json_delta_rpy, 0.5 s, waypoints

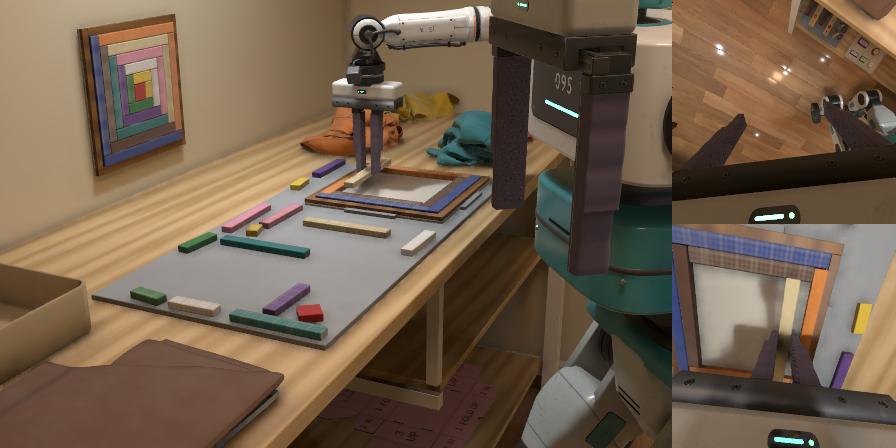R 264 -595 53, -1 -1 -100, 79 -61 0, 20. L 369 450 301, 0 0 -100, 0 -100 0, 128. Base. Camera 620 998 507, -17 -93 -33, -98 19 -2

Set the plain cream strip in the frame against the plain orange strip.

{"right": {"position": {"x": 0.9, "y": 2.2, "z": -19.2}, "rotation": {"roll": 0.2, "pitch": -0.3, "yaw": -0.4}, "grip": 0.23}, "left": {"position": {"x": -0.1, "y": 0.2, "z": 0.1}}}
